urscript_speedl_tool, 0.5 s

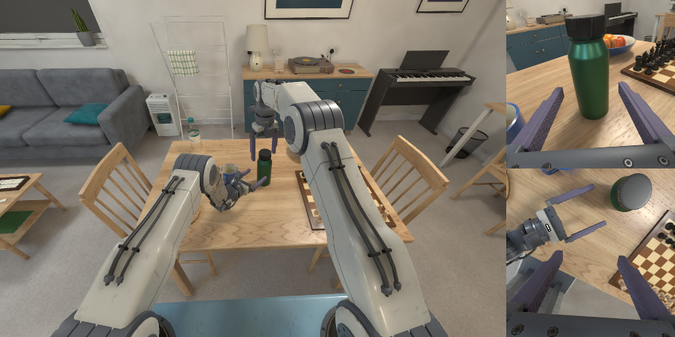R 41 481 612, 0 100 0, 88 0 48, 80. L 14 654 674, 56 21 80, 82 0 -57, 80. Camera 763, 0 67 74, 100 0 0

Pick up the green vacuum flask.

speedl(in_tool([0.000, 0.000, 0.000, 0.00, 0.00, 0.00]), a=5) # right
rq_move(0) # right
speedl(in_tool([0.003, 0.000, 0.049, 0.00, 0.00, 0.00]), a=5) # left
rq_move(0) # left
